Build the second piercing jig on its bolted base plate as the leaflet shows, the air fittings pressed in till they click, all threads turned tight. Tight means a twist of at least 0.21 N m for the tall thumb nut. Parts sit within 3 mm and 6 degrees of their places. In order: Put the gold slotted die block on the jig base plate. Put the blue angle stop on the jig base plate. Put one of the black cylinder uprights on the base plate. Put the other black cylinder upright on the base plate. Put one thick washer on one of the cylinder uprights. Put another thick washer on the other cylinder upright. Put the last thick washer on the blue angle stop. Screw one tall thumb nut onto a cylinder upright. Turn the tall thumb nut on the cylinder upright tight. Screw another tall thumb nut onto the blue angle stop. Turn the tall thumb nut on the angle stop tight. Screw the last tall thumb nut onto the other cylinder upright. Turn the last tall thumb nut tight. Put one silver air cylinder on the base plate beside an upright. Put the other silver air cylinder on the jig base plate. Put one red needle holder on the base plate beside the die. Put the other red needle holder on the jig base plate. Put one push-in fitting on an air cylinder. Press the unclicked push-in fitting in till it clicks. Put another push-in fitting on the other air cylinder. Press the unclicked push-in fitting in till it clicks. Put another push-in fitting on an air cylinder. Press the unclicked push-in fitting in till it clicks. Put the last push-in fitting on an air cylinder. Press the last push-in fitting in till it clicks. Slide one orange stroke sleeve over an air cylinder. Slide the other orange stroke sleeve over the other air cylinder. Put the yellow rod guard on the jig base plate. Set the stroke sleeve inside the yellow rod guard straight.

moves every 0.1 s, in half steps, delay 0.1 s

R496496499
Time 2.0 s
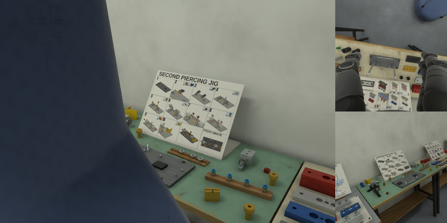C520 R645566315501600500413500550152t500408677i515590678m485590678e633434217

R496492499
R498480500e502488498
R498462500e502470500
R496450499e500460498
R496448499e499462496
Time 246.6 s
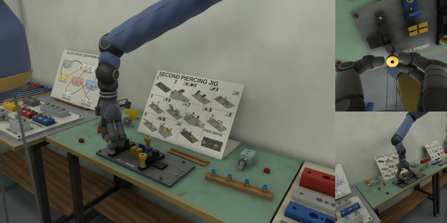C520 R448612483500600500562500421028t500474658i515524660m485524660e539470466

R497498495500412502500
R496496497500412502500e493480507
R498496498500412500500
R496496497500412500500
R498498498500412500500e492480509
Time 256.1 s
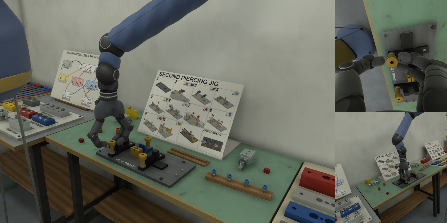C520 R449612483500600501572500570029t500473658i515525660m485525660e537464469

hold
hold
hold
Rt500506500i500495500m500495500
R496498499500502500500
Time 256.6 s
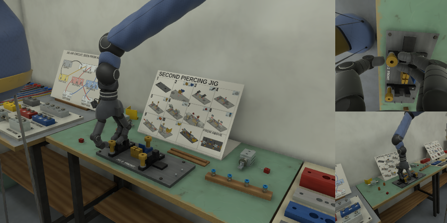C520 R449611483500600501560500580027t500475658i515524660m485524660e537463469

R496498499500506500500t500505500i500495500m500495500
R498498500500512500500t500498500i500495500m500495500
R498498500500528500500i500495500m500500499e501502496
R498498500500548498500i500498500
R496498499500568498500t500503498i500498498m500497498
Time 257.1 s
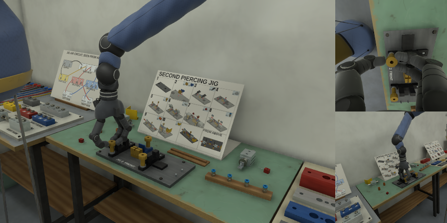C520 R449611483500600500572500569020t500476659i515517660m485520660e537464469

R496498497500584500500t500507497i500496497m500493498
R498496498500592500500t500509496i500494497m500491497
R496496497500592500500i500494497e513516484
R496496497500592498500t500508496i500493496m500490496
R496496497502592498500t500508497
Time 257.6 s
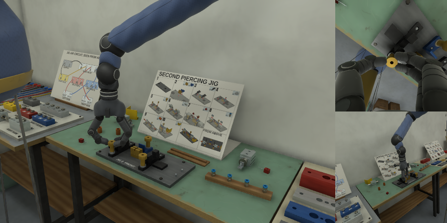C520 R449611483500600500600500493018t500479658i515517660m485520660e539468466

R494498497502592500500e514520480
R494496497500592500500i500492496
R494496497500592500500
R494498497502592500500e512518482
R494498497502592498500
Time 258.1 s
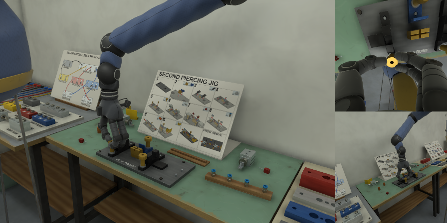C520 R449612483500600500557500418017t500479658i515517660m485520660e541474462

R493496497500592498500
R493496497500592500500
R492496499502592500500e509516483
R492496499502592498500e506514489
R492496499502592498500e504518489
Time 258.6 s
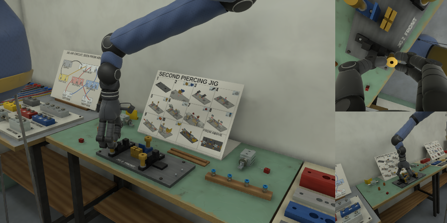C520 R450611483500600500472500404017t500479658i515517660m485520660e543478459

R492496500500592498500e508518487
R494496501500592500500e505516487
R494496501502592498500
R494496501502592498500
R494496501500592498500e504514491
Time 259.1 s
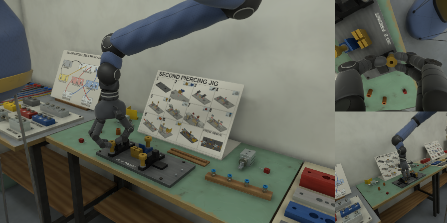C520 R450612483500600500408500462017t500478658i515516660m485519660e544483456

R494496501500592498500
R493496503500592498500e503512493
R496496501500592500500
R496496501500592500500e507512487
R496496501500592498500
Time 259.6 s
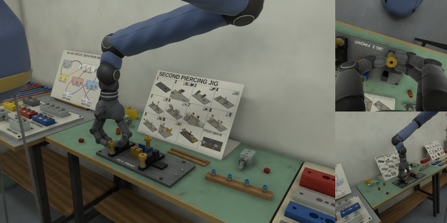C520 R449612482500600500413500548017t500478658i515516660m485519660e545487453

R496496501500592498500
R496496501500592498500e504512491
R498496500500592498500
R498496500500590500500e503502493
R498496500500580500500e503478507
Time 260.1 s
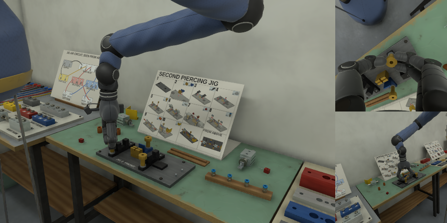C520 R449612483500600500483500599017t500478659i515516660m485520661e545491451

R498496500500564500500e500478508
R498496500500536500500
R498496498500512500500
hold
hold
